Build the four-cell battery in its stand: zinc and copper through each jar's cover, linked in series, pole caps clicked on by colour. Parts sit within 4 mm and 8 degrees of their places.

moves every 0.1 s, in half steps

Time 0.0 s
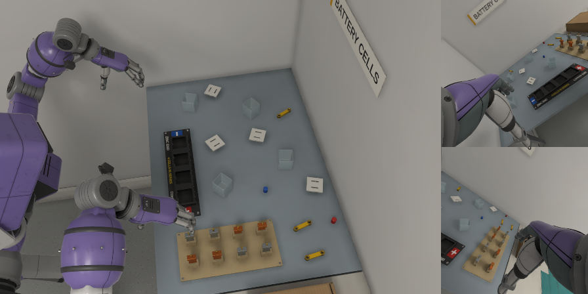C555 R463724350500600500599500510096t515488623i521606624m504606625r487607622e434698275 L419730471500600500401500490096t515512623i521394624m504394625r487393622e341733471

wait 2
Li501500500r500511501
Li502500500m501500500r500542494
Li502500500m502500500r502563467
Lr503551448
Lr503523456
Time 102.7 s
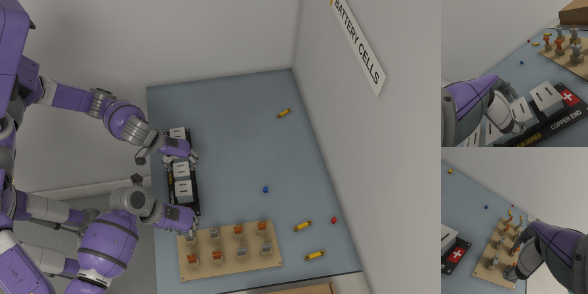C555 R469761363500600500600500503032t515513625i515577626m506543575r490540566e415716292 L463773423500600500401500485057t515490624i524418625m506418625r490459557e394754473

R512554520500476500500t500501499i500494499 L508422520500504500500m500498500r500501508
R505544512502486501500t501515498i502479496m500500497r500501498 L516414539500508500500t500499500
R502530505t500502500i500499500m500500499r500501500 L524416555500512500500r500500504
R500516500501498498500t500508499i500496499r500500499 L531420572500516500500r500500502e518450549
Rt499497501i499510502m500500502r500500501 L534430582500516500500
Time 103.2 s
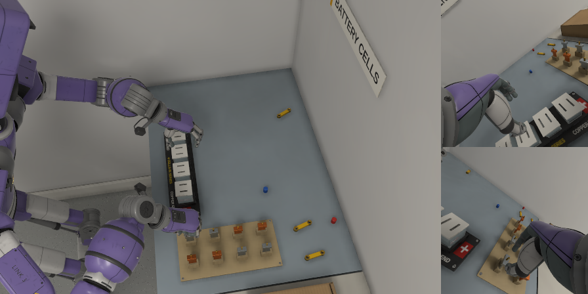C555 R471771366500600500599500515018t516523624i516567625m506543573r490541566e415720293 L467753434500600500400500493059t515490624i524416625m507416625r490460565e400745480

R500500500500500500500 L536436588500518500500
Rr500500501 L539440591500518500500
L539444591500520500500
L539446591500518500500
L539444591500518500500
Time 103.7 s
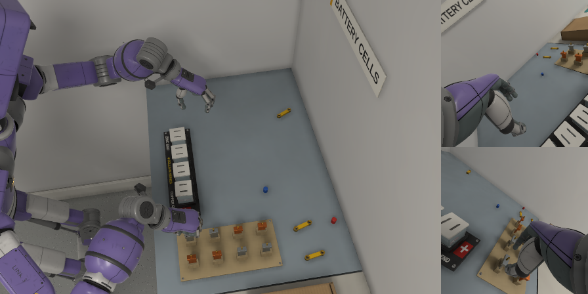C555 R471771366500600500599500515023t515521625i515573626m506543575r490541566e415720293 L477737457500600500400500510059t515490624i524416625m507416625r490460566e401732491

L540446590501518498500
L539446591501520498500
L537448586501518498500
L530456574500514500500
L522470554500510500500
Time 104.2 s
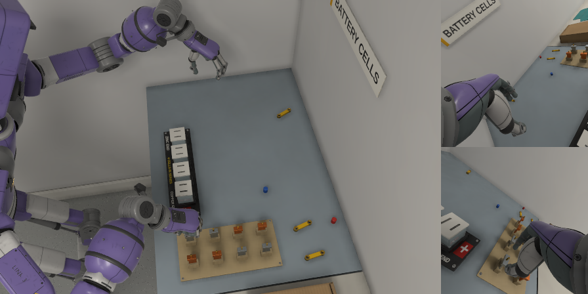C555 R471771366500600500599500515023t515521625i515573626m506543575r490541566e415720293 L486724479500600500403500525059t515490624i524416625m507416625r490460566e404719495

L513490531501508498500
L509502518501504498500
hold
hold
hold
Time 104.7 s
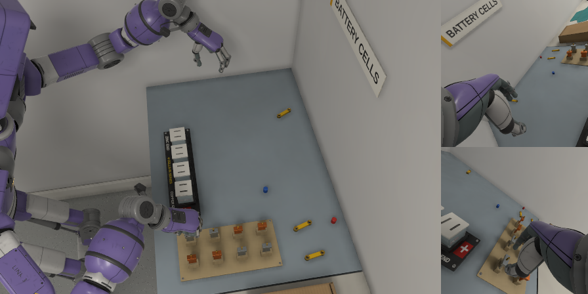C555 R471771366500600500599500515023t515521625i515573626m506543575r490541566e415720293 L488723483500600500404500529059t515490624i524416625m507416625r490460566e405717495

R500520500 L500502500
R500538500
R498542499
R500532500
R500518500
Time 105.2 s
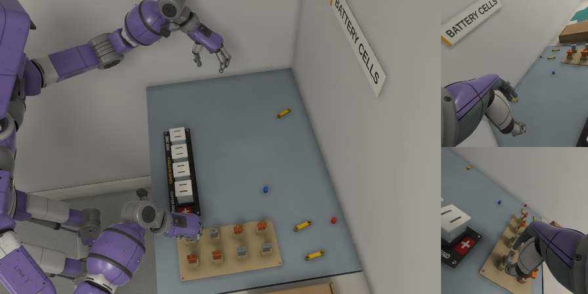C555 R471778366500600500599500515023t515521625i515573626m506543575r490541566e414723294 L488723483500600500404500528059t515490624i524416625m507416625r490460566e405717495

hold
hold
R500500500t500505500i499496500
Rt500507500i499494500
Rt500507500i500494500
Rt500506500i500493500
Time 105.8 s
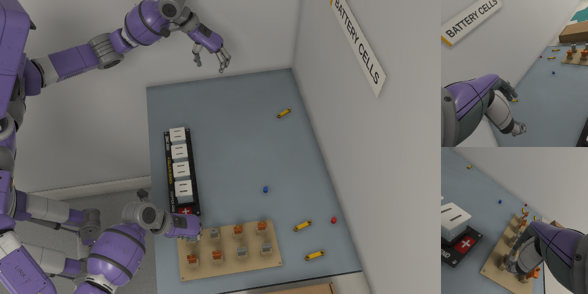C555 R471779366500600500599500515014t515527625i515568626m506543575r490541566e414723294 L488723483500600500404500528059t515490624i524416625m507416625r490460566e405717495

Rt500505500i501493500
Rt500501499i500497499
Rt501506498i501493498m500500499r500500499
Rt501511497i501489497m500500497r500500497
R500496500t501514496i502488496
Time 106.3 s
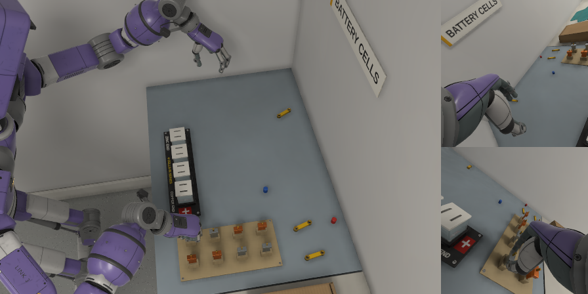C555 R471779366500600500599500515011t515528624i515565626m506543573r490541565e414723294 L488723483500600500404500528059t515490624i524416625m507416625r490460566e405717495

R500478500m500500497r500500497
R500456500i502487496m500500497r500500497
R500438504m500500497
R498430513m500500497r500500497
R497434528
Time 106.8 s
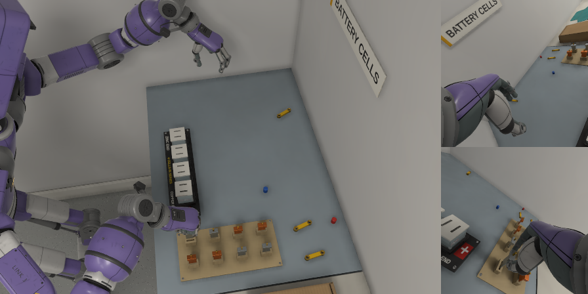C555 R471768367500600500599500515010t515529624i515565625m506544569r490541561e415720294 L488723483500600500404500528059t515490624i524416625m507416625r490460566e405717495

R493444544m500500497r500501497
R491458567
R488468586m500500497r500501498
R485478605e560504584
R482488614m500501498r500501498
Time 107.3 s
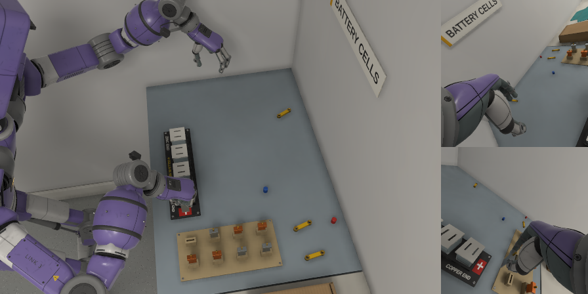C555 R468757385500600500599500515010t515529624i515565625m506544565r490542557e427719308 L488723483500600500404500528059t515490624i524416625m507416625r490460566e405717495

R483492617
R482494619503500499500
R482494619
R481496616
R481494618e522480612
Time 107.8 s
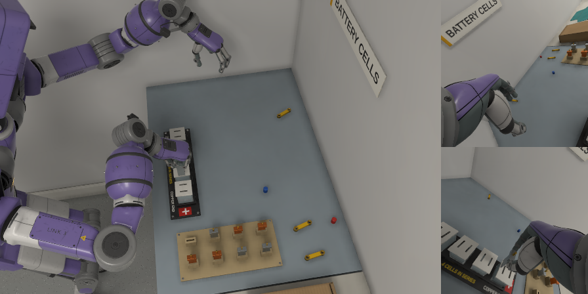C555 R464755415500600501599500515011t515529624i515565625m506545564r490543556e437720336 L488723483500600500404500528059t515490624i524416625m507416625r490460566e405717495

R482494619502498501500e518460610
R482492619e511454611
R483496617503500499500
R481494616
R482496610e481468605
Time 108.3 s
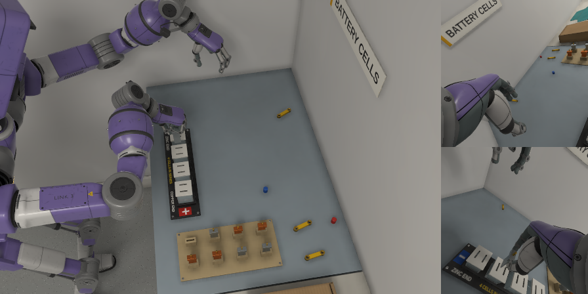C555 R459754446500600502599500515011t515529624i515565625m506545564r490543556e438713366 L488723483500600500404500528059t515490624i524416625m507416625r490460566e405717495

R487496588e483456583
R492500563e484462557
R496510534e489486530
R499516515
R499514502
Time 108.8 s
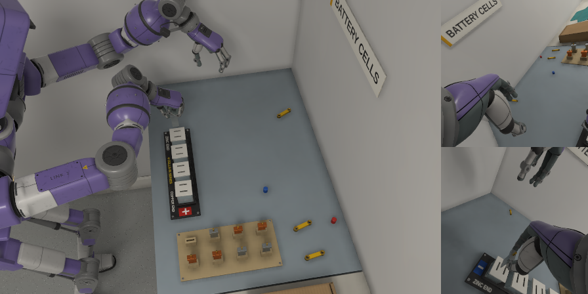C555 R456756461500600502599499515011t515529624i515565625m506545564r490543556e434706380 L488723483500600500404500528059t515490624i524416625m507416625r490460566e405717495

R500506500
hold
hold
R500502500502500501500
R501508498
R499512497503500499500
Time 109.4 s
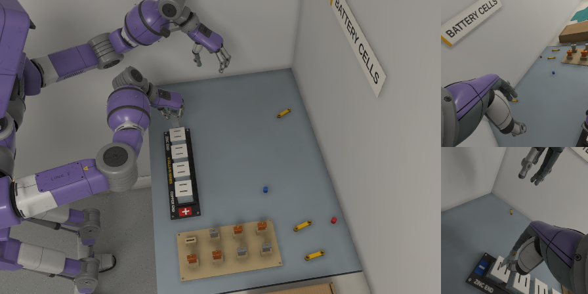C555 R456757461500600503599499515011t515529624i515565625m506545564r490543556e435707379 L488723483500600500404500528059t515490624i524416625m507416625r490460566e405717495

R498512499
R500512500
R500510500
R500512500
R500512500
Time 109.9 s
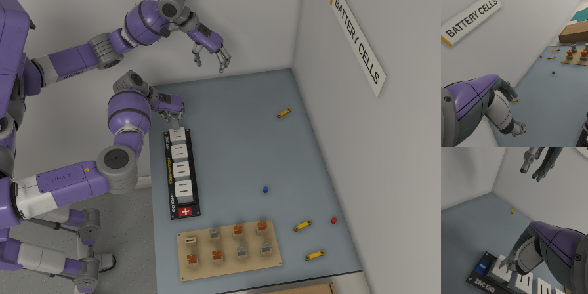C555 R456760460501600504599499515011t515529624i515565625m506545564r490543556e435709379 L488723483500600500404500528059t515490624i524416625m507416625r490460566e405717495

R500510500
R500508500
R500508500
R500508500
R500508500
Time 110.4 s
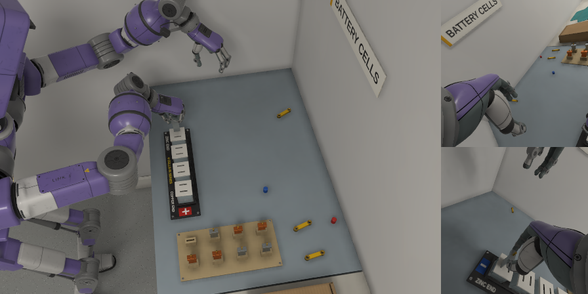C555 R456763461501600504599499515011t515529624i515565625m506545564r490543556e434710379 L488723483500600500404500528059t515490624i524416625m507416625r490460566e405717495

R500508500
hold
hold
R500500500
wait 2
R500516500
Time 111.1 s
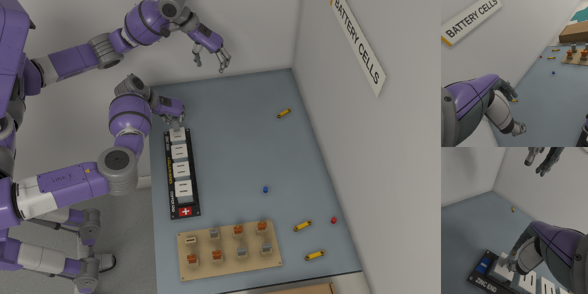C555 R456764461501600504599499515011t515529624i515565625m506545564r490543556e434711379 L488723483500600500404500528059t515490624i524416625m507416625r490460566e405717495

R500534500
R500546500
R500546500
R500536500
R500524500t501509498i501490498m500500499
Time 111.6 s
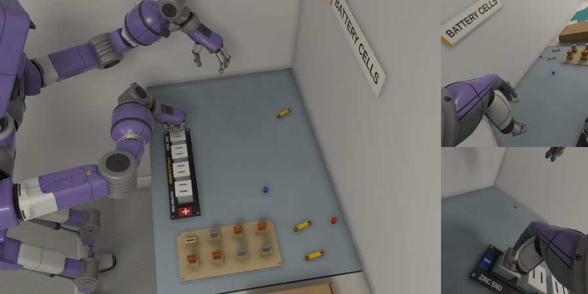C555 R456774461501600504599499515011t515529624i515565625m506545564r490543556e433715379 L488723483500600500404500528059t515490624i524416625m507416625r490460566e405717495

R500510500t500503499i500497499
Rt500499500i500501500m500500501
Rt500499500m500500501
Rt500498500i500502500
Rt500497500i500502500
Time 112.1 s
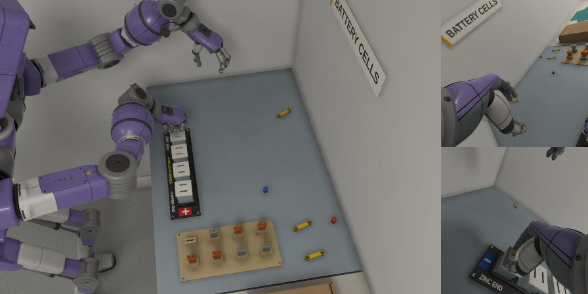C555 R456774461501600504599499515013t515528624i515567625m506545564r490543556e433716379 L488723483500600500404500528059t515490624i524416625m507416625r490460566e405717495

Rt500496500i500503500
Rt500496500i500504500
Rt500496500
Ri500503500
R500498500t500499500
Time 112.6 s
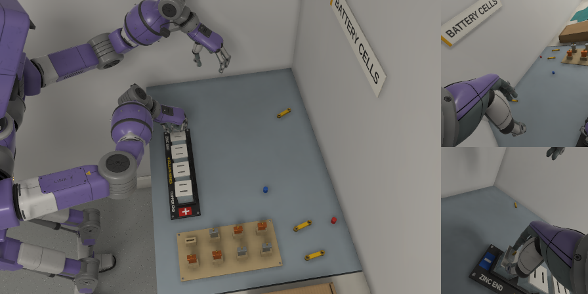C555 R456775461501600504599499515019t515523624i515570625m506545564r490543556e433716379 L488723483500600500404500528059t515490624i524416625m507416625r490460566e405717495

R500484500t500501500
R501468498r500500501
R505466491i500499500m500499505r500498505
R510476480m500499507r500497506
R523488458m500499507r500498506
